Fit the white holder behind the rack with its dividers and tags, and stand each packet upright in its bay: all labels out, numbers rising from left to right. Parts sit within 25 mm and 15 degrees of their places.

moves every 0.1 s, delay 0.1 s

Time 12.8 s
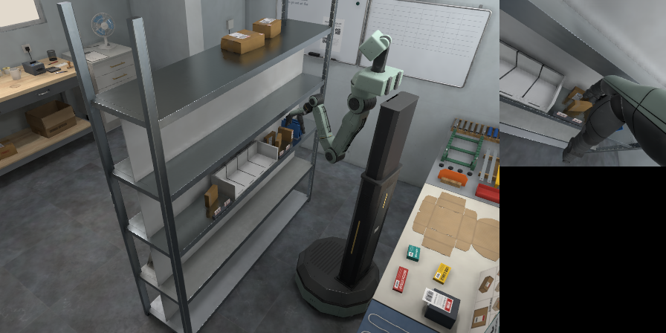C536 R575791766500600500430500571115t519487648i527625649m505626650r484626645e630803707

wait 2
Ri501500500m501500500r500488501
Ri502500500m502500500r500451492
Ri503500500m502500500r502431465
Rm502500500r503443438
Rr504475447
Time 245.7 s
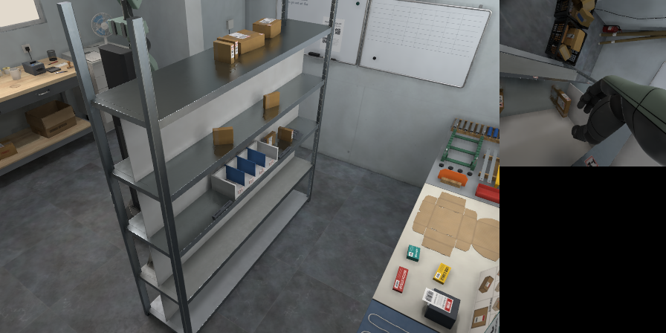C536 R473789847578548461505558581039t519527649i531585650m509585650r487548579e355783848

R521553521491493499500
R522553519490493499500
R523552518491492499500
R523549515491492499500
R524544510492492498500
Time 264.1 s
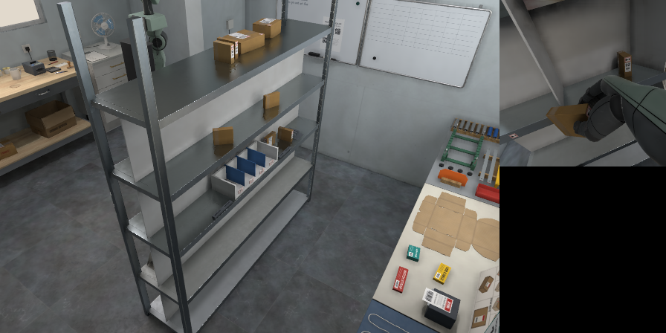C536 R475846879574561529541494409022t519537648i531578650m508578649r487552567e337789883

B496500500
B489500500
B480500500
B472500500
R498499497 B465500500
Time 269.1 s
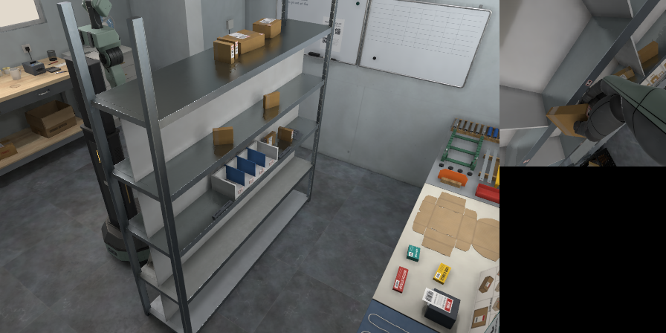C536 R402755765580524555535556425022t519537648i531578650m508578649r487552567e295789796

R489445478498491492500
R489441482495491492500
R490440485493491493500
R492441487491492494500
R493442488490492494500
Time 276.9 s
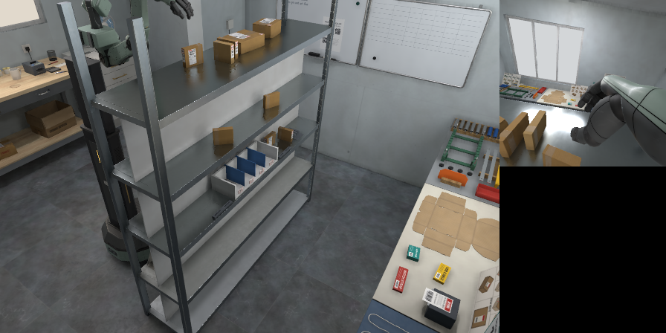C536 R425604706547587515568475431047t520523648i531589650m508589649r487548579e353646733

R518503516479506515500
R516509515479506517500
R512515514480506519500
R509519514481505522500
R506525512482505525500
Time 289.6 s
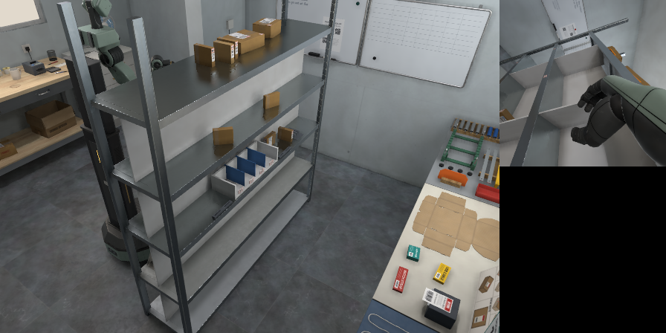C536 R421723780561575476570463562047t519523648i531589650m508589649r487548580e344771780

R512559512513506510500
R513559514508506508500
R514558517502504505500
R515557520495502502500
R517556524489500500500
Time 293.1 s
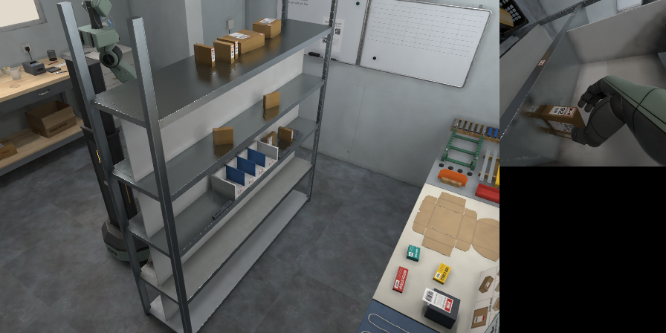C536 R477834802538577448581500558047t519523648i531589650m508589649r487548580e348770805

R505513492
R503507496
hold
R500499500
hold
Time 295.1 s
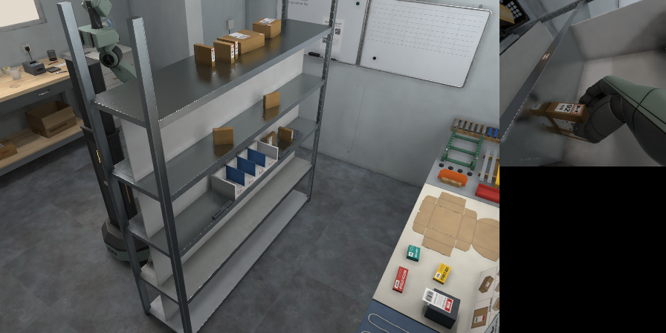C536 R478839799538577448581500558026t519533648i531578649m508578649r487548574e352767804

R493485505r500501497
R486478509
R479477514r500501497
R473476518
R470475519
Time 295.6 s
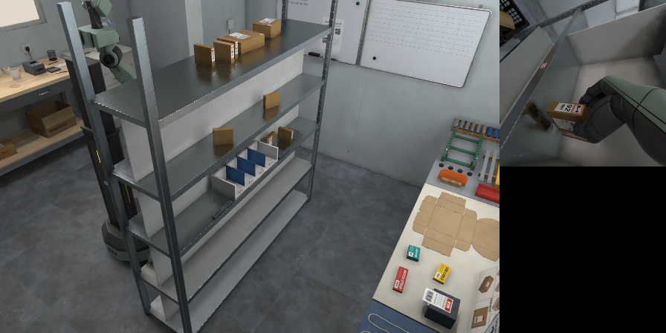C536 R471829804538577448581499559026t519533648i530578649m508578650r487550569e343773805

R468472518r500502499
R465468516499501501500
R463466514
R462462510499502501500
R460458506
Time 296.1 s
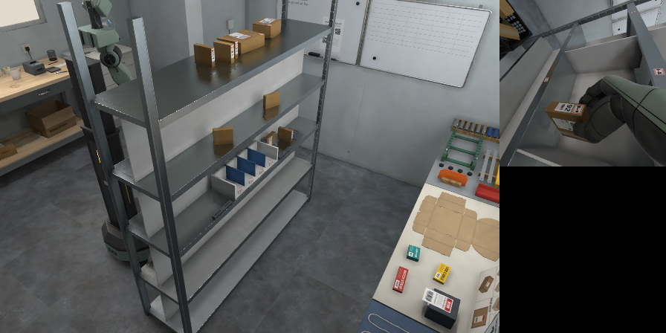C536 R452812813538577448581500558026t519533648i530578649m508578650r487552568e327782807

R460456501499502501500
R460454496498503501500
R461453491498504501500
R462453487498505501500
R464453483497505501500
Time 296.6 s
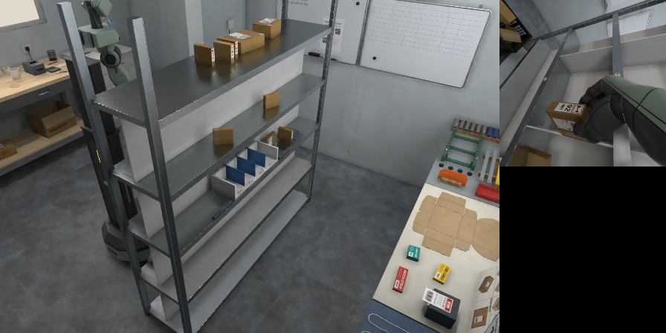C536 R430787811535576445584501555026t519533648i530578649m508578650r487552568e316786807

R466453479497506501500
R468455474497508501500
R470456470496509501500
R472458466495511501500
R475460461494514501500
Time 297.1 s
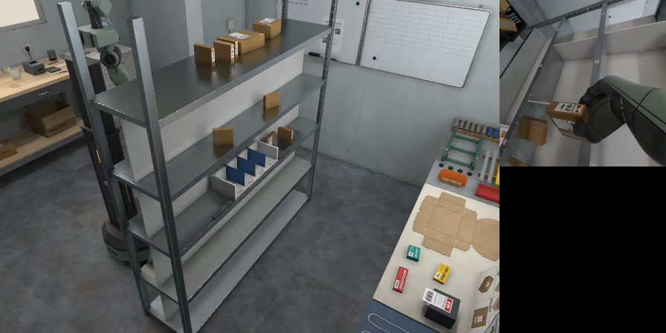C536 R411762797529573437590503544026t519533648i530578649m508578650r487552568e318785807

R479464456492516500500
R482466453491518500500
R483467451491520500500
R484468450491520500500
R484468451490520500500
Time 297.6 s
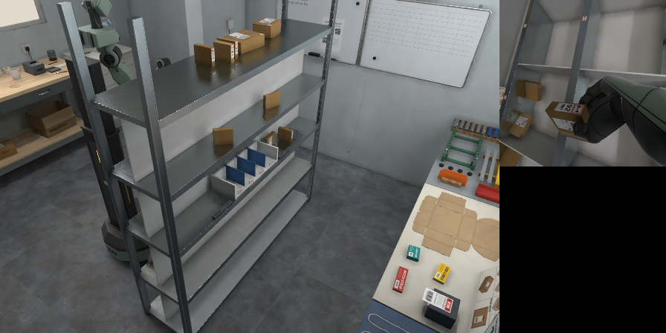C536 R399743772507563423599506514026t519533648i530578649m508578650r487552568e330780806

R482466453490519500500
R479463456490518501500
R477461458490516501500
R476460460491515501500
R475458461491514502500
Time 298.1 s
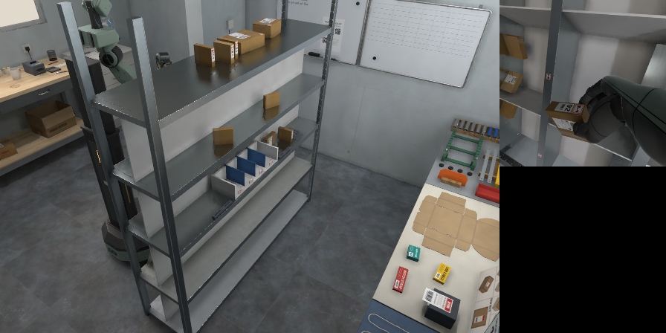C536 R386723747480550415598506481026t519533648i530578649m508578650r487552568e345772800

R475457463492513502500
R474456463493512501500
R474455463493512501500
R475455463494512501500
R476455463495511501500
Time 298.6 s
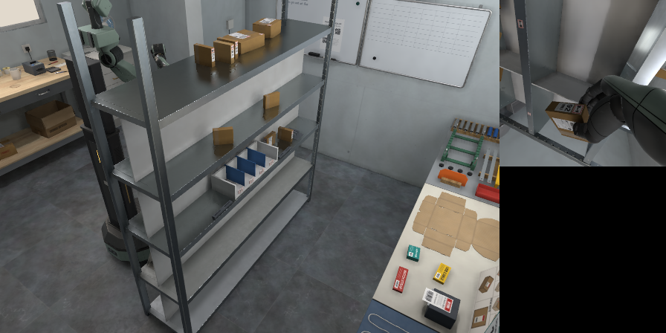C536 R371699727460539417591504458026t519533648i530578649m508578650r487552568e361758788

R477456462495510500500
R479456461496510499500
R480455459497510499500
R483456458498510499500
R486457456499510498500
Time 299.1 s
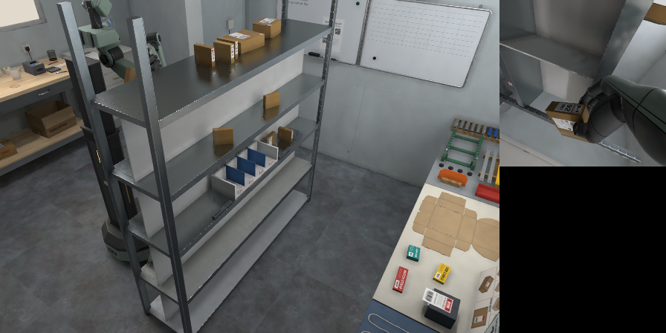C536 R359675705444535425581501441026t519533648i530578649m508578650r487552568e370737765

R489458454500510496500
R493459452502509495500
R497461452503508494500t500515497m499492497
R501464452503508493500
R505469456504507493500
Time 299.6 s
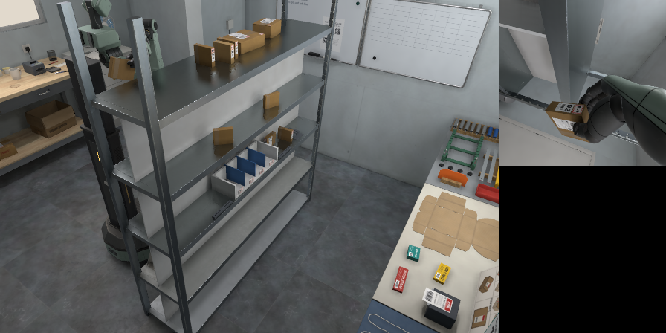C536 R354653680434543438567498426026t519533648i530578649m508578650r487552568e367712741

R509474462504506493500
R512477465504506493500
R516482470504506492500
R519487475504505492500
R520489478505504492500
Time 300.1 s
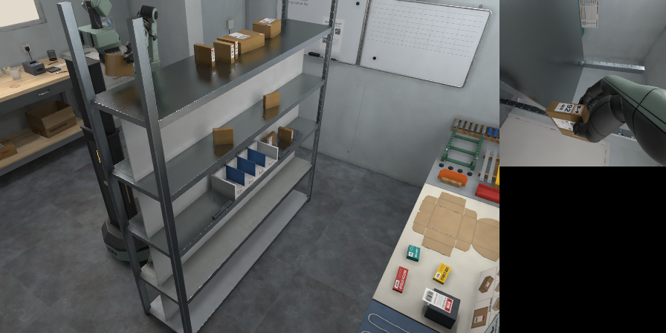C536 R360641661433558454555497417026t519533648i530578649m508578650r487552568e361688729

R522491481505504492500
R527497488505505492500
R532502494505505491500
R534504499505504491500
R531506504504503493500
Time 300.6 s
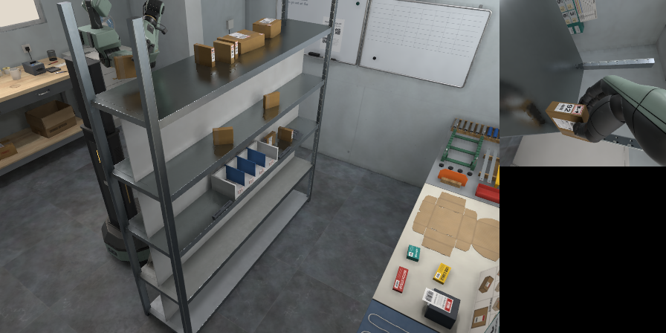C536 R374639653438572468545500411026t519533648i530578649m508578650r487552568e359668730

R522507507502502495500
R512504505
R504501502500499499500
hold
hold
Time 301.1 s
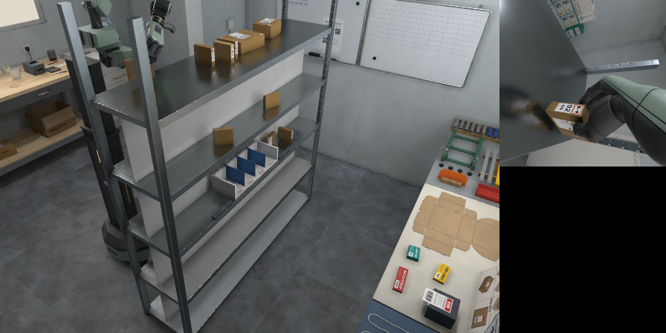C536 R382641655442576472543500410026t519533648i530578649m508578650r487552568e360662733

hold
hold
R500500501
R499500501t500515496i500493499
hold
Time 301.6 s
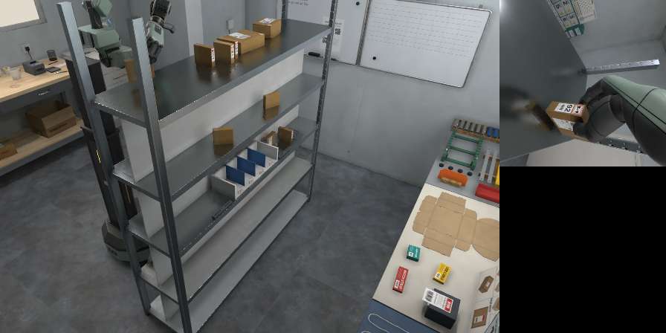C536 R382641655442576472543500410026t519533648i530578649m508578650r487552568e361662733

hold
hold
R510502505
R521505510500501501500
R529506514
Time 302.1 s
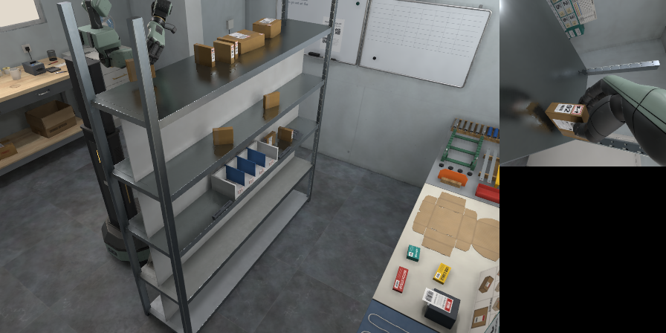C536 R384642657442576472543500410026t518533648i531578650m508578650r487552568e361662734

R531507515500501501500
R525507512
R517507508
R508509504
R501509501
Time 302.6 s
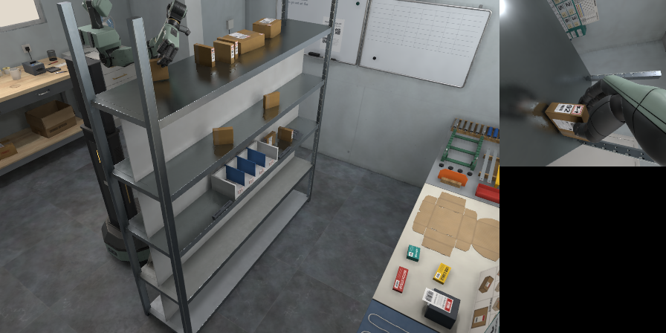C536 R398646663440576473542501409026t518533648i531578650m508578650r487552568e366659741

R499506500
Rt502515496
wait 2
Rt501508498i499497499m500496498
Rt499500500i500499500m500499500
R500501500t500499500i500501500m500501500
R500500499
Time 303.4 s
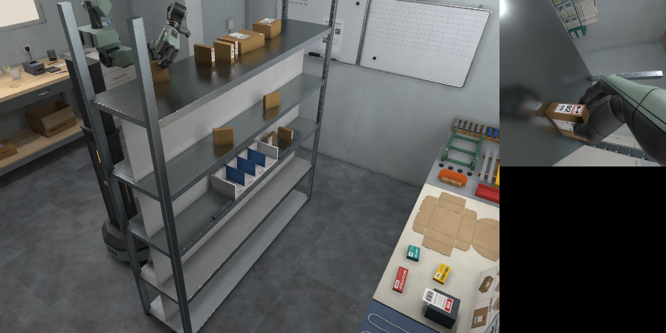C536 R398648663441576473542500409027t518532648i531578650m508579650r487552568e367662741

R499499500t501500500i500501500m500501500
R499496500t501499500i500502500m500501500
R499486500t500495500i500505500m500505500r500500501
R499475500t501492500i500508500m500508500r500498505
R499475501i500507500m500508500r500497508
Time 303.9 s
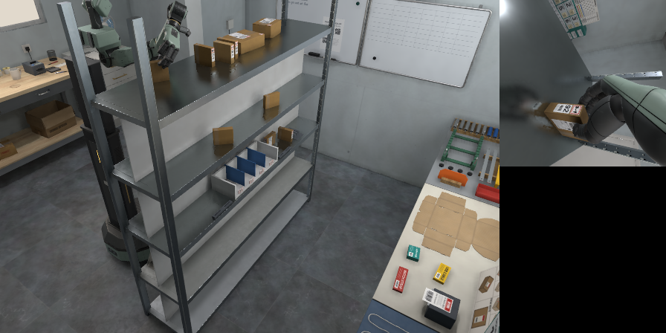C536 R398645663440575473542501409033t518529648i531582650m508582650r487552568e366657742

R499481501r500497508
R500486500i500502500r500499506
R500491500
Rr500500502
R501500499
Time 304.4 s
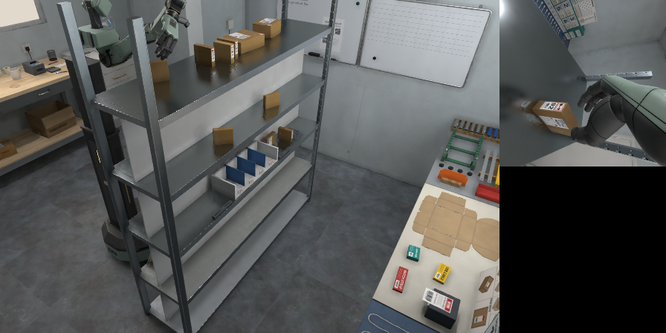C536 R397636663440576473542501409047t519523648i531589650m508590650r487549578e360639746

hold
hold
R497498502
R495497504499499501500
R492498505498498501500
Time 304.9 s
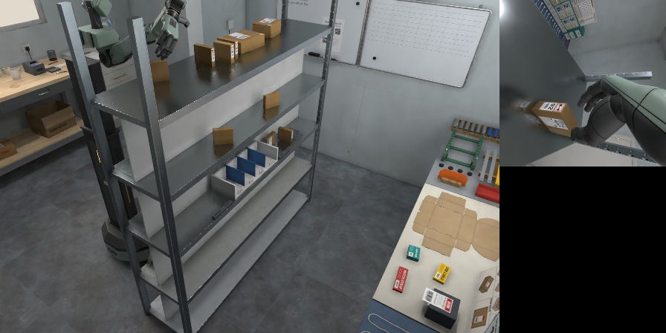C536 R397636663440576473542501409048t519523648i531589650m508590650r487549579e361641746

R490501507497498501500
R489501507497498501500
R488500508497498501500
R485500509497498502500
R482503510496498502500
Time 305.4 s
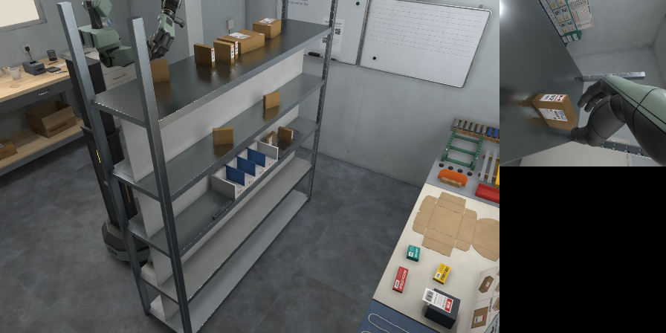C536 R392635666441573466546496411048t519523648i531589650m508590650r487549579e367659742

R481505510496497502500
R482505509496497502500
R480508509495497502500
R477512511494497502500
R476514511494496502500
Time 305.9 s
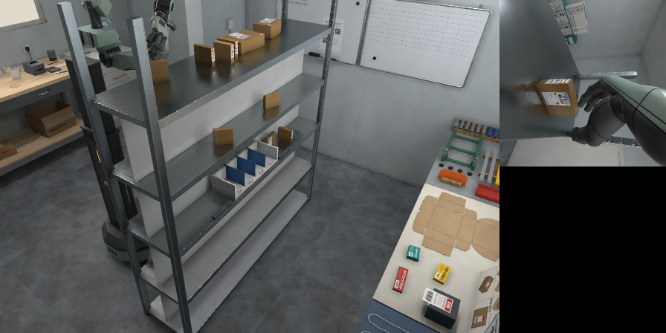C536 R382638671442568455552489415048t519523648i531589650m508590650r487549579e370677740

R476515511495496503500
R475520511495496503500
R474525512494495502500
R473527512494495502500
R473531513495495502500
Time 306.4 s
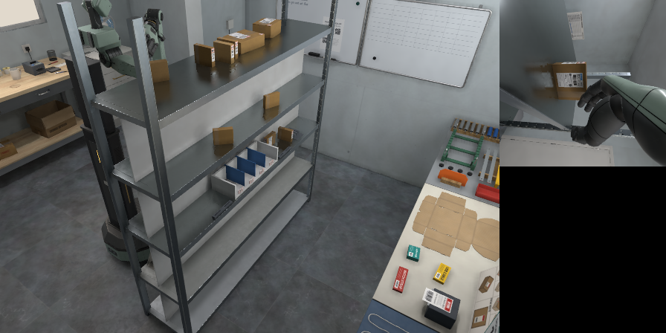C536 R368647677445560442561481423048t519523648i531589650m508590650r487549579e369700739

R474538516495494502500
R476543518495494501500
R482548521496494501500
R488552525498494501500
R498554529500494500500
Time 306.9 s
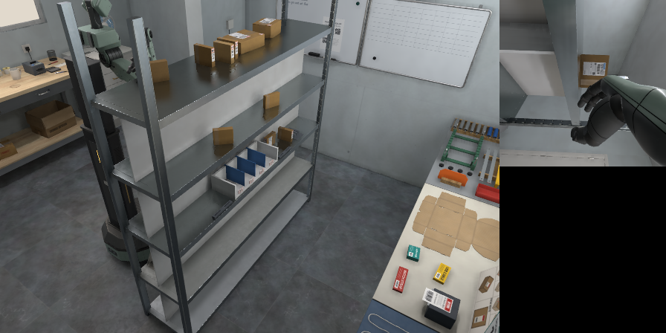C536 R355668685452552429570474434048t519523648i531589650m508590650r487549579e362728743

R507554532503494499500
R514552533505495499500
R519550533506495499500
R523548533507496499500
R524547533508497499500
